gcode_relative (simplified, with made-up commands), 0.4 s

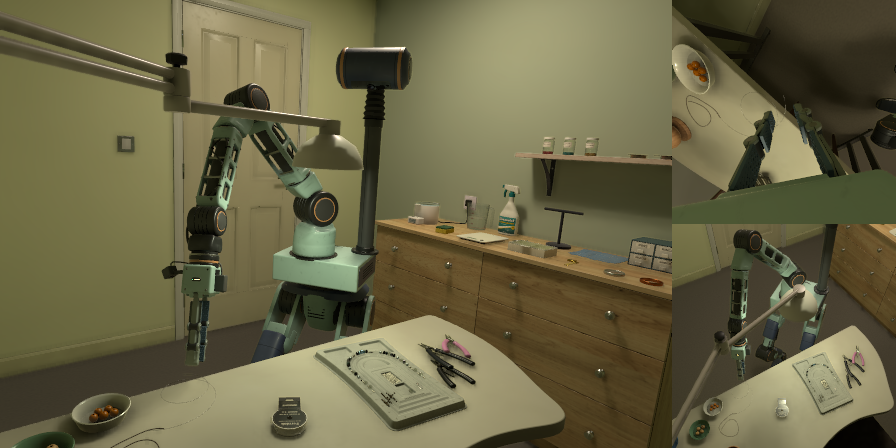R 528 -59 793, 30 12 -95, -89 -34 -32, 36. Camera 1238 474 1232, -93 -31 -17, -33 94 5

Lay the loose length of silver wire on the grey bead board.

G91 G1 X-3.3 Y-16.2 Z1.3 A3.2 B-7.8 C-0.3 S36.0
